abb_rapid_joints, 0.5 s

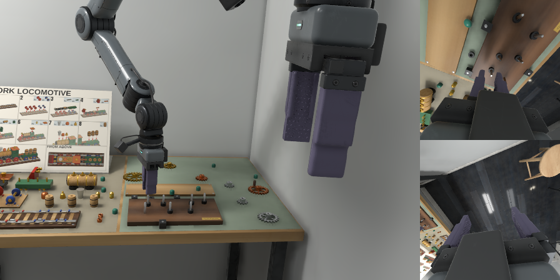R joints -6 107 -12 130 -65 2 129, 303 -437 415, 0 0 -100, 0 -100 0, 94. L joints -42 36 -31 110 -4 -57 73, 73 229 68, 0 0 -100, 40 -92 0, 25. Torso joints 767. Base. Camera 192 -791 514, 4 96 -28, 100 -2 7
T_ROB_R: MoveAbsJ [-6.3,107.0,-11.9,129.9,-65.2,1.6,129.4], vmax, fine, tool0;
T_ROB_R: g_MoveTo 94.0;
T_ROB_L: MoveAbsJ [-41.6,35.8,-30.7,109.6,-3.9,-56.9,72.6], vmax, fine, tool0;
T_ROB_L: g_MoveTo 24.8;
Set_torso [767.3];
Set_base [0.0,0.0,0.0];

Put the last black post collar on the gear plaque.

T_ROB_R: MoveAbsJ [-6.4,106.9,-11.9,129.8,-65.2,1.5,129.4], vmax, fine, tool0;
T_ROB_L: MoveAbsJ [-47.3,31.0,-21.1,111.1,-5.8,-56.8,85.8], vmax, fine, tool0;
Set_torso [768.1];
